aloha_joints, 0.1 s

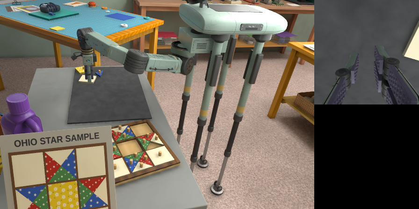R joints -39 106 84 97 74 94 -60, 727 -102 93, 0 0 -100, 1 -100 0, 24. Torso joints 571. Base. Camera 716 1226 750, -24 -81 -53, -97 24 7
[-0.678, 1.842, 1.473, 1.697, 1.288, 1.636, -1.054, 0.20, 0.571, 0.000, 0.000, 0.000]

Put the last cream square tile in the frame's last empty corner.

[-0.552, 1.844, 1.502, 1.638, 1.294, 1.619, -1.114, 0.20, 0.571, 0.000, 0.000, 0.000]
